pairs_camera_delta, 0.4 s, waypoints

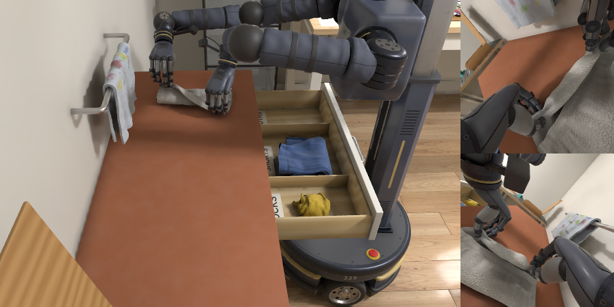R -201 -232 1437, 2 97 23, 5 23 -97, 0, tips 15 38 125, 22 54 127, 7 53 127, -12 47 122, -28 49 109. L -47 -151 1425, 1 76 65, 44 -59 68, 14, tips 15 -32 124, 21 -59 126, 4 -62 125, -13 -60 122, -28 -60 109. Base. Camera 1550, 0 -77 -63

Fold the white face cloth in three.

R: position x=+0 y=+0 z=+0 thumb thumb_x=+6 thumb_y=+44 thumb_z=-26 index index_x=-3 index_y=-27 index_z=-13 middle middle_x=-2 middle_y=-15 middle_z=-8 ring ring_x=+0 ring_y=+0 ring_z=+0 little little_x=+0 little_y=+0 little_z=+0 | L: position x=+3 y=-2 z=+5 rotation rx=-0.1 ry=+0.0 rz=+0.0 grip=-12 thumb thumb_x=+0 thumb_y=-6 thumb_z=+0 index index_x=+0 index_y=+9 index_z=+0 middle middle_x=+0 middle_y=+8 middle_z=+0 ring ring_x=+0 ring_y=+8 ring_z=+0 little little_x=+1 little_y=+8 little_z=+0 | base forward=+0 left=+0 turn_left=+0.0
